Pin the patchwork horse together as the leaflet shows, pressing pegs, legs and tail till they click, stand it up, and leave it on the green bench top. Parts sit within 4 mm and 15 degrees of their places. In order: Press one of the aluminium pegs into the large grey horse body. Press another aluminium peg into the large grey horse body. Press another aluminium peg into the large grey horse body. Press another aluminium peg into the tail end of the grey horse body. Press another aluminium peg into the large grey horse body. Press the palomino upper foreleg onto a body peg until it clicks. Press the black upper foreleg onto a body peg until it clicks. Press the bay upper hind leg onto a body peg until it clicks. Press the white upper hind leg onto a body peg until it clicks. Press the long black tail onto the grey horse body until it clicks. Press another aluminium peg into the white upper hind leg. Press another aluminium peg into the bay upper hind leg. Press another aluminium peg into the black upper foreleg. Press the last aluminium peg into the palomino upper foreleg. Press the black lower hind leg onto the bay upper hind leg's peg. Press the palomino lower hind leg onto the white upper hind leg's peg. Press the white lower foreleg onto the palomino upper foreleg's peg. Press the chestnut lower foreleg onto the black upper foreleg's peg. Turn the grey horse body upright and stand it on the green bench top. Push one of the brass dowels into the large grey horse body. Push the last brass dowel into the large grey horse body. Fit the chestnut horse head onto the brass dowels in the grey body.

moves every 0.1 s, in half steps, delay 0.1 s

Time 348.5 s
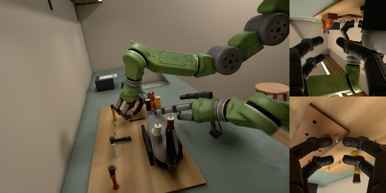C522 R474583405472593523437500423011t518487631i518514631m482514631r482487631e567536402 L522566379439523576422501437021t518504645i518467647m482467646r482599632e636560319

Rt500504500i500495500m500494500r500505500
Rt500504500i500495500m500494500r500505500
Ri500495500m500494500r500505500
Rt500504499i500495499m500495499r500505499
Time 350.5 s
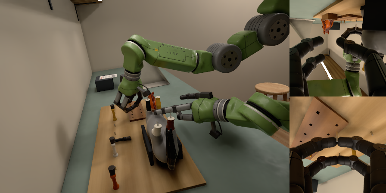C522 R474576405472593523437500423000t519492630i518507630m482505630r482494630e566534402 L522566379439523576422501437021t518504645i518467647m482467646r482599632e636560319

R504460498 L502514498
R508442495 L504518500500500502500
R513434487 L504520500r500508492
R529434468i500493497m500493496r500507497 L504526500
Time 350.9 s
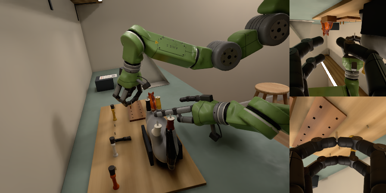C522 R475567405472593523437500423000t519492630i518507630m482505630r482494630e566532402 L521568379438522575423499437021t518504645i518467647m482467646r482600632e636560319

R544440451t500505497i500492496m500492495r500508496e518480479 L506532500e500502500
R553446438t500506497i500491495m500490494r500510495 L506532500
R555450434t500507496i500489493m500489493r500511494 L504532498
R556450432t500507496i500489493m500487492r500512493
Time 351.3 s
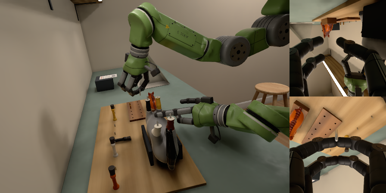C522 R485554394471593523437499423000t519494629i518504629m482505630r482494630e570528398 L521570380437521575422494437021t518504645i518467647m482467646r482604628e636560319

R556450432t500507496i500488493m500486491r500514492
R558450432
R555456436m500486491e530462478 Le502500498
R538480455t500508495i500488492m500485491e521474486
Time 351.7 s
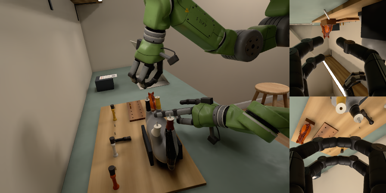C522 R497543380471593523437499423000t519494629i518504629m482505630r482495630e576524393 L521570379437521575422492437021t518504645i518467647m482467646r482604628e636560319

R520506474e512494495
R507520489m500486491e506506498
R502520496498500498500t500503498i500494496m500491495r500508495e506508502
R500516500t500499500i500500499m500498499r500502499
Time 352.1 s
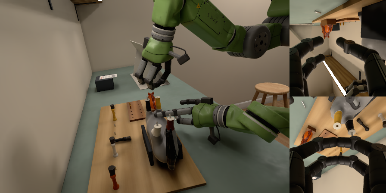C522 R501544375472593523437500423000t519494629i518504629m482505630r482495630e580522391 L521570379437521575422492437021t518504645i518467647m482467646r482604628e636560319

R498508500r500501499
Ri500500499m500498498
hold
Rm500498498r500502498
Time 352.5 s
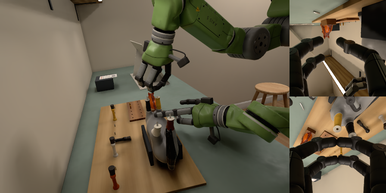C522 R501546375472593522437500423000t519492630i518506629m482506631r482493630e580523391 L521570379437521575422492437021t518504645i518467647m482467646r482604628e636560319

hold
hold
hold
R498502498
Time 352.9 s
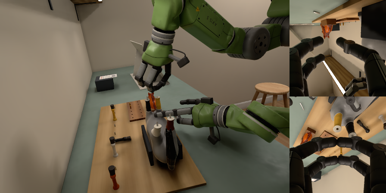C522 R501546375472593522437500423000t519492630i518506629m482506630r482493630e580523391 L521570379437521575422492437021t518504645i518467647m482467646r482604628e636560319

R496504498i500498499
hold
hold
Rt500501499
hold
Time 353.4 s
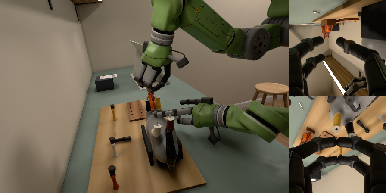C522 R501546375472593522437500423000t519492630i518506629m482506630r482493630e579523391 L521570379437521575422492437021t518504645i518467647m482467646r482604628e636560319

R502502496t500502500
R507506489i500498500
R509508487
R505508492i500497499
R500506498
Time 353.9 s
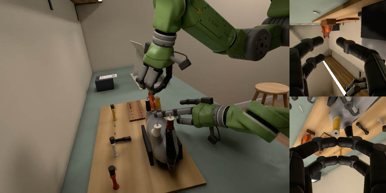C522 R502547374472593522437500423000t519493630i518506630m482506630r482493630e580524390 L521570379437521575422492437021t518504645i518467647m482467646r482604628e636560319

R500506500
R500506500
R500506500
R498506498
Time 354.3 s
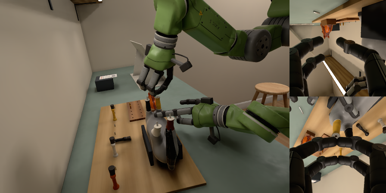C522 R502549374472593522437500423000t519493630i518506630m482506630r482493630e581525390 L521570379437521575422492437021t518504645i518467647m482467646r482604628e636560319

R498506498
Rm500498499
R500502500r500501499
hold
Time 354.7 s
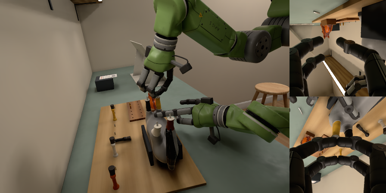C522 R502550373472593522437500423000t519493630i518506630m482506630r482493630e581525390 L521570379437521575422492437021t518504645i518467647m482467646r482604628e636560319

hold
R498494500r500502499 L506510498
R500486500t500499499i500500499m500501499r500499499 L504494500
R500480500t500495500i500506500m500507500r500494501 L502482500509498487500
R502478506t500492500i500510500m500512500r500489501 L502472500
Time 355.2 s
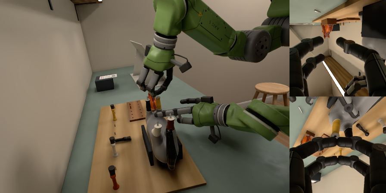C522 R502548374472593522437500423000t519493630i518506630m482506630r482493630e581524390 L521569379438522575422494437021t518504645i518467647m482467646r482604628e636560319

R502482522498498498500t500492500i500510501m500511501 L504470502
R503492538496494496500i500506501m500507501r500494501 L506476504
R500502556496490494500t500498500m500502500r500498500 L516486503r500502498
R499508568494490494500 L526490500r500501499
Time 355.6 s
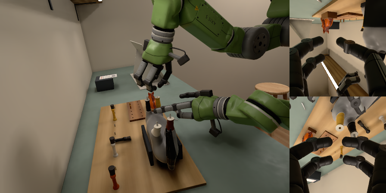C522 R502546379474594520439500421016t519484630i518516631m482517631r482483631e581523394 L522564380438522575423499437021t518504645i518467647m482467646r482603628e637560319

R506522571493488491500m500499500r500501500 L538492497
R519538568493488487500 L550490496r500501499
R531554559493488485500 L563488487r500501499
R540566547491488483500m500499500r500501500 L568486473
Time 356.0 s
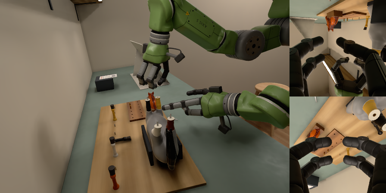C522 R503550392479597514445500416016t519484630i518516631m482517630r482483631e583525401 L529562379438523575423500436021t518504645i518467647m482467646r482602629e643561318

R547572534491488483500 L558486450
R551574520491490483500 L545488433
R552574502489490481500 L538490423
R553572488489490481500 L534492420
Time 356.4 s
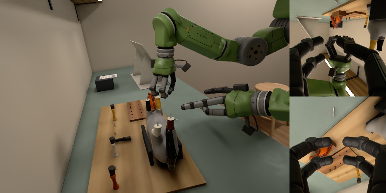C522 R514568400492600504454500411016t519484630i518516631m482516630r482484631e591534407 L543559368438523575423500436021t518504645i518467647m482467646r482602630e658561317

R548558480493492483500 L530492428
R540546479495494486500 L525494442
R529534482495496490500 L517494457
R521524488496498494500 L512496471
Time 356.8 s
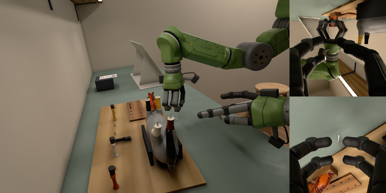C522 R523579397502600499458500409016t519484630i518516631m482516630r482484631e595537407 L548558355438522575423500436021t518504645i518467647m482467646r482602630e661561318

R513514493498498496500 L507498485
R508508497
hold
hold
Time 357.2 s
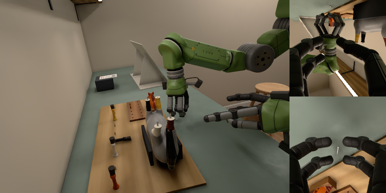C522 R526583395506600498460500408016t519484630i518516631m482516630r482484631e596538407 L549557351438522575423500437021t518504645i518467647m482467646r482602630e662560319

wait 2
R502498500
R504498500
L500500500
hold
R502498500
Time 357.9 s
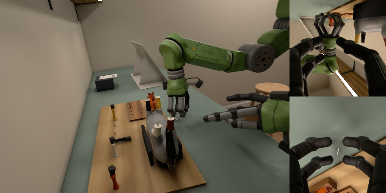C522 R526583395506600498460500408016t519484630i518516631m482516630r482484631e597538407 L549558351438522575423500437021t518504645i518467647m482467646r482602630e662560319

hold
hold
R502504500498496500500
R502510500498494500500
R500516500500492500500e498502500
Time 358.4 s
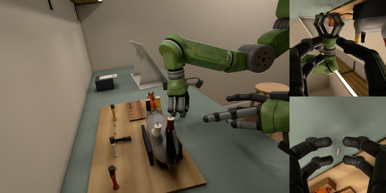C522 R526583395506600497461500408016t519484630i518516631m482516630r482484631e597538407 L549558351438522575423500437021t518504645i518467647m482467646r482602630e662560319

R502520500e502504500
R504522500500496500500e504506500
R504520500
R502512500
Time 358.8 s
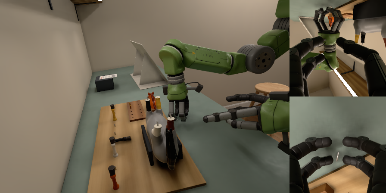C522 R526588395507600497465500406016t519484630i518516631m482516630r482484631e597539407 L549558351438522575423500437021t518504645i518467647m482467646r482602630e662560319

R502506500
hold
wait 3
R500500500
R500506498
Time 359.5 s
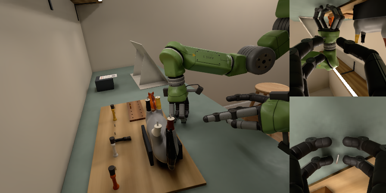C522 R526589395507600497465500406016t519484630i518516631m482516630r482484631e597540407 L549558351438522575423500437021t518504645i518467647m482467646r482602630e662560319

R502508498
R502504500
hold
hold
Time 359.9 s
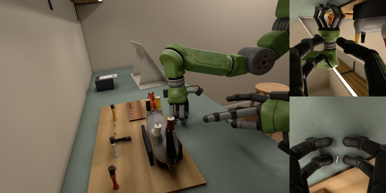C522 R526590394506600497465500406016t519484630i518516631m482516630r482484630e597541407 L549558351438522575423500437021t518504645i518467647m482467646r482602630e662560319

Rt500505500i500495500m500495500r500505500
hold
Ri500495500
Rt500503501i500495500m500496501r500504501
Rt500503500i500495500m500496501r500504501
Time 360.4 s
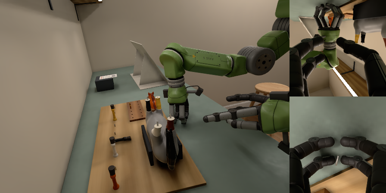C522 R526591394506600497465500406007t519488630i518511631m482512630r482488630e597541407 L549558351438522575423500437021t518504645i518467647m482467646r482602630e662560319

Rt500503500i500495500m500496501r500504501
R502502500t500504499i500495499m500495500r500505500
Rt500504500i500497500m500495500r500504500
Rt500504500m500500501r500500501
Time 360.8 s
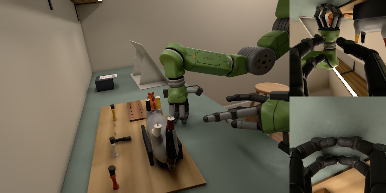C522 R526590394506600497465500406000t519492631i518506631m482508631r482492630e597541407 L549558351438522575423500437021t518504645i518467647m482467646r482602630e662560319

Rt500500499i500497498m500498498r500502498
Rt500500498i500496497m500497498r500503498
hold
hold
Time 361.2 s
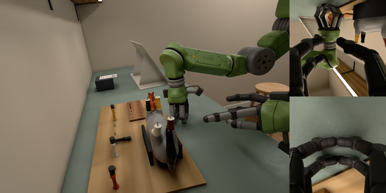C522 R526590394506600497465500406000t519492630i518505630m482507630r482492630e597541407 L549558351438522575423500437021t518504645i518467647m482467646r482602630e662560319

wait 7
R502498500
R502490500
R502484500
R500482500
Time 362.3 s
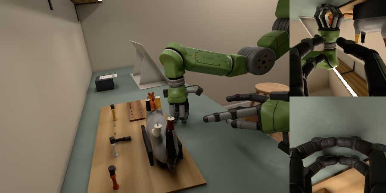C522 R526590394507600497465500406000t519492630i518505630m482507631r482492630e597541407 L549558351438522575423500437021t518504645i518467647m482467646r482602630e662561319

R502480500
R502478502
R500474502
R500470502
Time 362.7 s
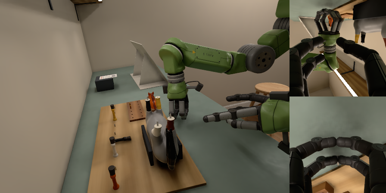C522 R526586395506600497465500406000t519492630i518505630m482507631r482492631e597539407 L549558351438522575423500437021t518504645i518467647m482467646r482602630e662560319

R500474500
hold
hold
R500498500
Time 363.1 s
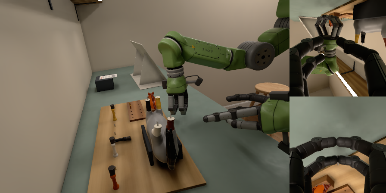C522 R526581395507600497465500406000t519492630i518505630m482507631r482492631e596536407 L549558351438522575423500437021t518504645i518467647m482467646r482602630e662560319

hold
R500490500
R500478500500496500500
R494472504500484500500e490468499 Le498500500
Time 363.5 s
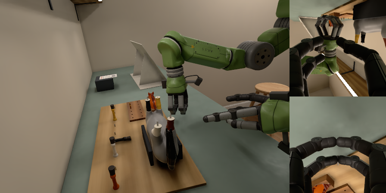C522 R526581395507600497465500406000t519492630i518505630m482507631r482492631e596536407 L549558351438522575423500437021t518504645i518467647m482467646r482602630e662560319

R483476507500466500500e482462499 Le496500500
R475480508500452500500
R469482510500444500500
R467480509502440500500
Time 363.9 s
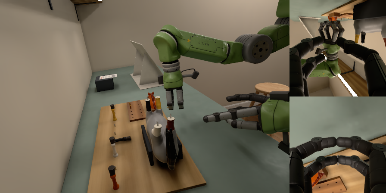C522 R522576396507600499487500401000t519492630i518505630m482507631r482492631e592529407 L549558351438522575423500437021t518504645i518467647m482467646r482602630e662561319

R467480509502438500500
R467480509500438500500
R467480511500438500500
R467478511500440500500
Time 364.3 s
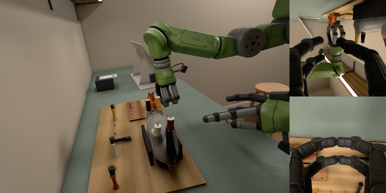C522 R514572398508600503532500405000t519492630i518505630m482507631r482492631e585523406 L549558351438522575423500437021t518504645i518467647m482467646r482602630e662561319

R467478511500440500500
R469480510502438502500
R469482510502438502500
R469486508506440500500
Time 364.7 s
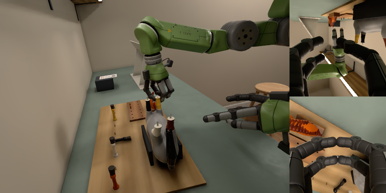C522 R507568401506600506571500429000t519492630i518505630m482507631r482492631e579517406 L549558351438522575423500437021t518504645i518467647m482467646r482602630e662561319

R469490506510440503500
R472492504512440505500
R474496502514440505500
R474500502518442505500
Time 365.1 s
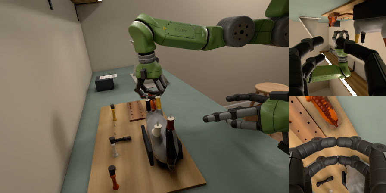C522 R500566402501599514595504468000t519492630i518505630m482507631r482492631e575513404 L549558351438522575423500437021t518504645i518467647m482467646r482602630e662561319

R474500502520442506500
R474500502518442505500
R474500504517442507500
R474500504517442507500
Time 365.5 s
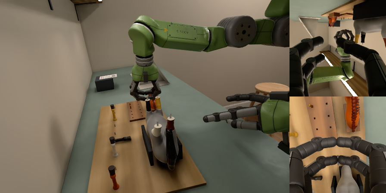C522 R493566403489596524599508512000t519492630i518505630m482507631r482492631e575514402 L549558351438522575423500437021t518504645i518467647m482467646r482602630e662561319

R474500504518442505500
R474502504518442505500
R474502504517442507500
R474500504517442509500
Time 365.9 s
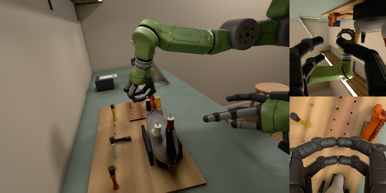C522 R486566404474592529584507554000t519492630i518505630m482507631r482492631e578516402 L549558351438522575423500437021t518504645i518467647m482467646r482602630e662561319

R478502504519446512500
R482504503521454518500
R486504501522464528500
R492508499523472538500
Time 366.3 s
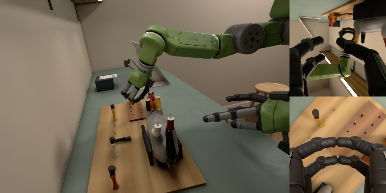C522 R480567405455585527556503583000t519492630i518505630m482507631r482492631e584521403 L549558351438522575423500437021t518504645i518467647m482467646r482602630e662561319

R496510496524480548500e576548508
R498512496526486556500
R498510496523488558500
R500512496523486558500
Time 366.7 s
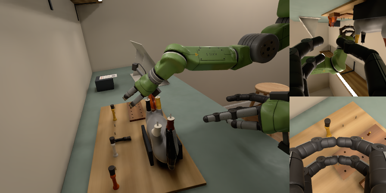C522 R478568404426560531541502591000t519492630i518505630m482507631r482492631e598531405 L549558351438522575423500437021t518504645i518467647m482467646r482602630e662561319

R498514496523486558500
R498518496520488550500
R498520496513490537500
R500522498508494523500
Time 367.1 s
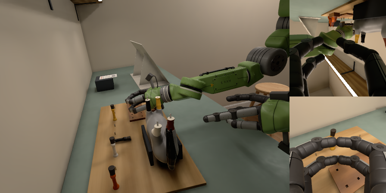C522 R477570403407522530531500595000t519492630i518505630m482507631r482492631e608544407 L549558351438522575423500437021t518504645i518467647m482467646r482602630e662561319

R502522500
R502516500
R502510500
hold
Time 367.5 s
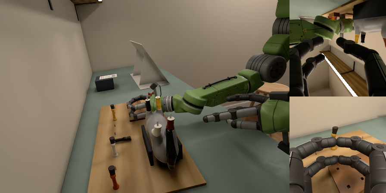C522 R476575403405511528528500596000t519492630i518505630m482507631r482492631e608550407 L549558351438522575423500437021t518504645i518467647m482467646r482602630e662561319

hold
R502500500
hold
hold
R502502500
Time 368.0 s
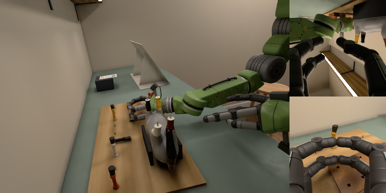C522 R476575403405511528528500596000t519492630i518505630m482507631r482492631e608550407 L549558351438522575423500437021t518504645i518467647m482467646r482602630e662561319

R500504500
R502504500
R502504498
hold
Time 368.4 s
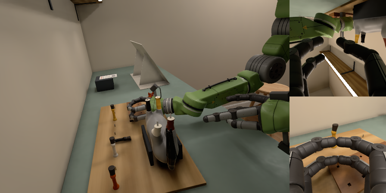C522 R476576403405511528528500596000t519492630i518505630m482507631r482492631e608550407 L549558351438522575423500437021t518504645i518467647m482467646r482602630e662561319

hold
R502498500
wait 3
R502498502
R502500502
hold
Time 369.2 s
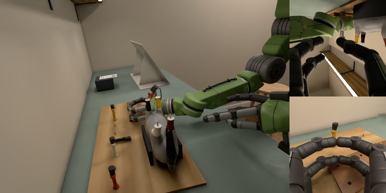C522 R476577403405511528528500596000t519492630i518505630m482507631r482492631e608550407 L549558351438522575423500437021t518504645i518467647m482467646r482602630e662561319

R502500500
R502502500
hold
R502502500
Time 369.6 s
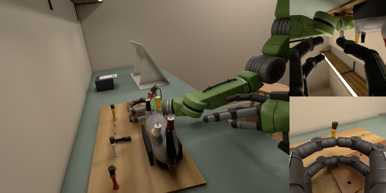C522 R476577403405511528528500596000t519492630i518505630m482507631r482492631e608550407 L549558351438522575423500437021t518504645i518467647m482467646r482602630e662561319

hold
R502502500
hold
hold
